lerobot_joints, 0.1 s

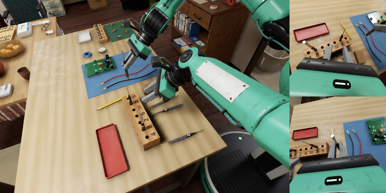R joints -21 115 8 116 71 -30 48, 612 -453 161, 71 6 -71, 9 -100 1, 11. L joints 106 -12 -105 86 -120 62 -95, 579 -277 145, 63 -32 -71, -45 -89 0, 35. Torso joints 579. Camera 670 88 583, -14 -63 -77, -95 31 -8
{"right_j1.pos": -20.6, "right_j2.pos": 115.1, "right_j3.pos": 8.4, "right_j4.pos": 115.5, "right_j5.pos": 71.3, "right_j6.pos": -30.2, "right_j7.pos": 48.1, "right_grip.pos": 10, "left_j1.pos": 106.0, "left_j2.pos": -11.6, "left_j3.pos": -104.6, "left_j4.pos": 86.2, "left_j5.pos": -120.2, "left_j6.pos": 62.2, "left_j7.pos": -94.7, "left_grip.pos": 32, "t1.pos": 579.3}

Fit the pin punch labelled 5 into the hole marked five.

{"right_j1.pos": -28.7, "right_j2.pos": 119.4, "right_j3.pos": 16.8, "right_j4.pos": 117.5, "right_j5.pos": 64.6, "right_j6.pos": -32.0, "right_j7.pos": 60.0, "right_grip.pos": 0, "left_j1.pos": 109.5, "left_j2.pos": -6.5, "left_j3.pos": -102.5, "left_j4.pos": 93.5, "left_j5.pos": -118.0, "left_j6.pos": 64.4, "left_j7.pos": -94.2, "left_grip.pos": 46, "t1.pos": 579.3}
